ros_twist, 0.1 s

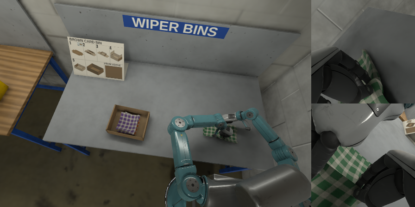R 549 -25 859, 0 0 -100, 0 100 0, 0, tips 16 42 122, 20 56 124, 4 57 124. L 458 -26 859, 0 0 -100, 0 100 0, 0, tips 16 -42 122, 22 -55 124, 4 -57 124. Base. Camera 46 424 1978, 44 5 -90, 19 -98 5

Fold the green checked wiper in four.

right_twist: {linear: {x: 0.002, y: -0.003, z: 0.076}, angular: {x: -0.02, y: 0.11, z: 0.00}}
right_gripper: {position: 0.000}
right_thumb: {thumb_x: 0.000, thumb_y: 0.000, thumb_z: 0.000}
right_index: {index_x: 0.000, index_y: 0.000, index_z: 0.000}
right_middle: {middle_x: 0.000, middle_y: 0.000, middle_z: 0.000}
left_twist: {linear: {x: 0.002, y: 0.003, z: 0.078}, angular: {x: 0.00, y: 0.00, z: 0.00}}
left_gripper: {position: 0.000}
left_thumb: {thumb_x: 0.000, thumb_y: 0.000, thumb_z: 0.000}
left_index: {index_x: 0.000, index_y: 0.000, index_z: 0.000}
left_middle: {middle_x: 0.000, middle_y: 0.000, middle_z: 0.000}
cmd_vel: {linear: {x: 0.000, y: 0.000}, angular: {z: 0.00}}
